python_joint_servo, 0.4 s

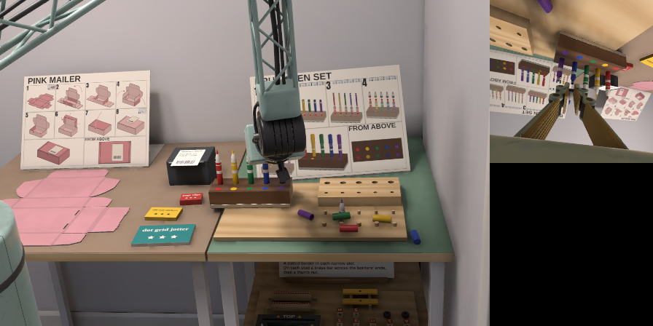R joints 51 61 118 114 62 1, 725 -428 930, 86 22 -46, -25 97 0, 12. Torso joints 252. Base. Camera -761 -641 1519, 91 16 -38, 14 -99 -9
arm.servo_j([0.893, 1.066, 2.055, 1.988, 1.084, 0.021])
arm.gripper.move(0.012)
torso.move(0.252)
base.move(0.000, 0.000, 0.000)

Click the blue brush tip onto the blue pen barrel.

arm.servo_j([0.893, 1.072, 2.054, 1.992, 1.090, 0.015])
arm.gripper.move(0.000)
